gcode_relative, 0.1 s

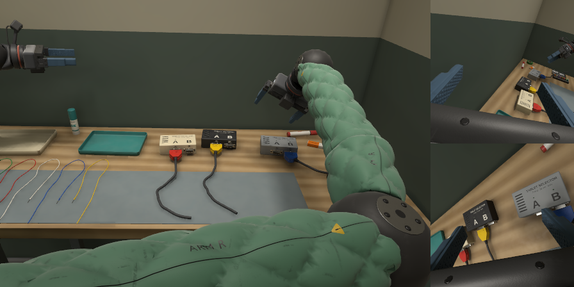R 1034 -195 1026, 33 53 -78, 36 -83 -42, 110. L 757 376 1142, 85 -53 -9, -53 -85 1, 110. Camera 218 -527 1399, 72 48 -50, 57 -82 3

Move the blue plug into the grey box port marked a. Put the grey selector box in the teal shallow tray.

T1 G91 G1 X4.3 Y-8.1 Z-0.3 A-3.7 B-0.6 C0.9 S110.0
